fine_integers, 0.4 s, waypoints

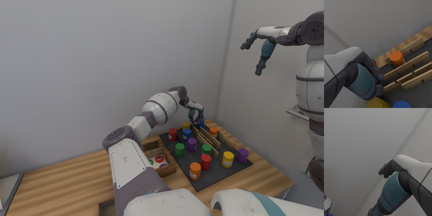R 789 99 539, 52 24 -82, 74 35 57, 119, tips 21 -14 152, 30 130 154, 6 130 155. L 906 313 112, 3 -4 -100, -68 73 -5, 12, tips 22 -42 153, 34 -74 155, 9 -74 154. Base. Camera 62 257 663, 83 28 -48, 30 -95 -3
78867,9898,53898,14635,22935,7164,11900,2131,-1358,15191,2993,12962,15359,576,13029,15451,90605,31301,11168,-11410,29074,-696,1188,2150,-4176,15331,3365,-7429,15484,888,-7379,15446,0,0,0

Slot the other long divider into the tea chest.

78825,9925,53921,14628,22941,7176,11900,2125,-1353,15192,2996,12954,15362,572,13023,15453,91103,30900,10989,-10929,29239,-742,1211,2130,-4179,15315,3385,-7442,15476,887,-7399,15455,3,6,-1
